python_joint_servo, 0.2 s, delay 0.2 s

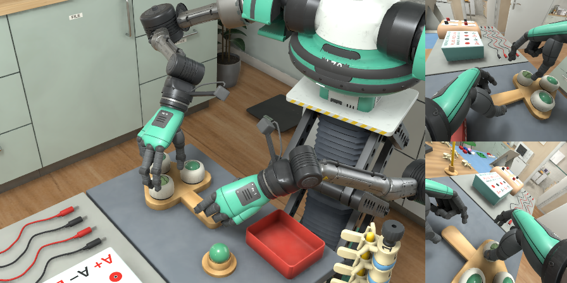R joints 50 64 -49 127 42 -69 57, 494 -183 98, 7 11 -99, 100 5 8, 73, tips 15 3 124, 23 91 126, 6 91 125, -10 40 66, -21 39 60. L joints 27 13 -33 108 39 -64 38, 473 -82 58, -19 -65 -74, -96 27 0, 38, tips 15 -10 124, 15 -82 126, 6 -44 74, -10 -40 66, -21 -39 60. Torso joints 226. Base. Camera 1106 372 767, -66 -48 -58, -59 81 1
right.servo_j([0.875, 1.115, -0.857, 2.219, 0.730, -1.198, 0.997])
right.gripper.move(0.073)
right.move_thumb(0.015, 0.003, 0.124)
right.move_index(0.023, 0.091, 0.126)
right.move_middle(0.006, 0.091, 0.125)
right.move_ring(-0.010, 0.040, 0.066)
right.move_little(-0.021, 0.039, 0.060)
left.servo_j([0.463, 0.220, -0.571, 1.884, 0.682, -1.119, 0.663])
left.gripper.move(0.038)
left.move_thumb(0.015, -0.010, 0.124)
left.move_index(0.015, -0.082, 0.126)
left.move_middle(0.006, -0.044, 0.074)
left.move_ring(-0.010, -0.040, 0.066)
left.move_little(-0.021, -0.039, 0.060)
torso.move(0.226)
base.move(0.000, 0.000, 0.000)

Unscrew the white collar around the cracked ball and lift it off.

right.servo_j([0.894, 1.161, -0.860, 2.205, 0.799, -1.255, 0.888])
left.move_ring(-0.010, -0.040, 0.067)
base.move(0.000, 0.000, 0.001)
